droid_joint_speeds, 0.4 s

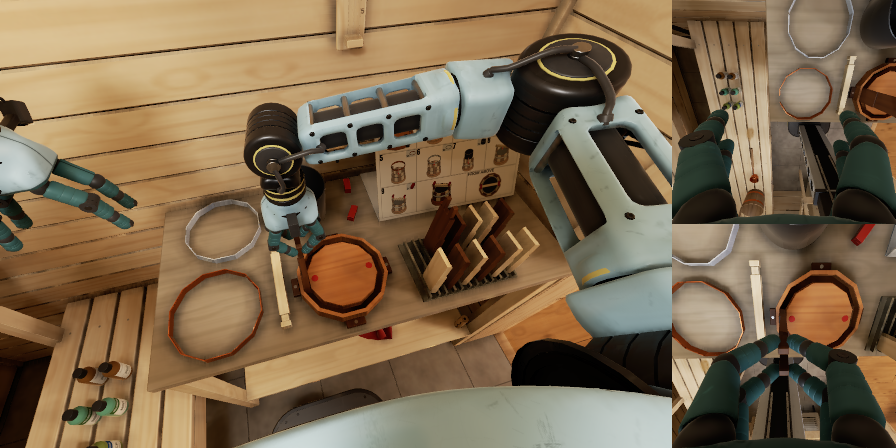R joints 99 22 -102 105 -84 81 -9, 407 -23 1023, -1 -2 -100, 0 -100 2, 6, tips 19 -11 130, 19 11 130, -19 11 130, -19 -11 130. L joints 116 62 -100 110 106 -98 137, 434 265 1153, 0 0 -100, 0 -100 0, 112, tips 19 66 131, 19 -66 131, -19 -66 131, -19 66 131. Torso joints 771. Base. Head -15 54. Camera 124 -18 1461, 56 -15 -81, -26 -96 0

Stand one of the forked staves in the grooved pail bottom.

[0.01, 0.00, 0.01, 0.00, 0.02, 0.02, 0.00, 0.88, 0.000, -0.026, 0.005, 0.000, 0.033, 0.009, 0.000, 0.036, 0.010, 0.000, -0.035, 0.010, 0.00, 0.00, 0.00, 0.00, 0.00, 0.00, 0.00, 0.00, 0.000, 0.000, 0.000, 0.000, 0.000, 0.000, 0.000, 0.000, 0.000, 0.000, 0.000, 0.000, 0.000, 0.000, 0.000, 0.000, 0.00, 0.00]
